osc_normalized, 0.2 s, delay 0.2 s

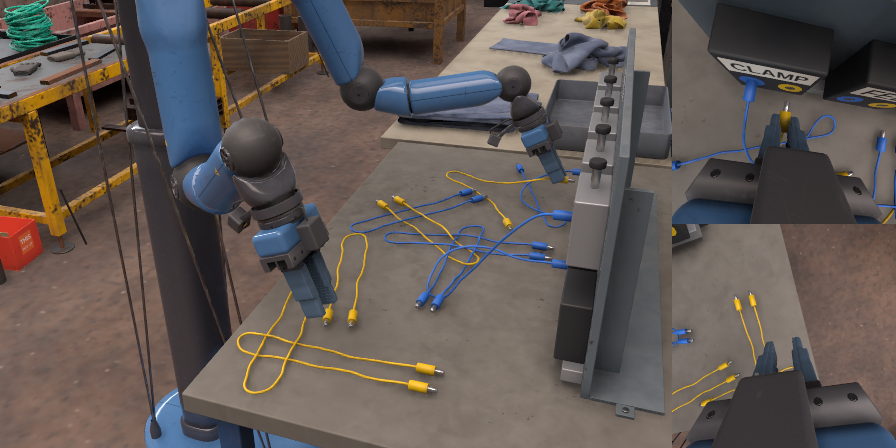R 409 -441 172, 37 -3 -93, -8 -100 0, 24. L 646 310 76, 50 0 -87, 0 -100 0, 13. Base. Camera 732 -1136 681, -35 82 -46, 93 37 -4

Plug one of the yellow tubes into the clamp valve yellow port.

[0.000, 0.000, 0.000, 0.000, 0.000, 0.000, 0.48, 0.010, -0.002, -0.003, 0.000, 0.000, 0.000, 1.00, 0.000, 0.000, 0.000]
